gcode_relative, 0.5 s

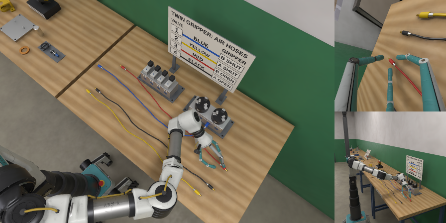R 615 -550 929, -6 -79 -62, 6 61 -79, 44, tips 0 -29 199, 24 14 199, -25 14 200. Camera 319 -464 1998, 29 25 -92, 67 -74 1

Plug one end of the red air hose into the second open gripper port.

G91 G1 X11.0 Y-19.5 Z-21.0 A0.0 B0.0 C0.0 S27.0
M100 (thumb) 0.0 8.2 -1.0
M100 (index) -9.0 -4.7 -2.0
M100 (middle) 8.9 -5.4 -2.0
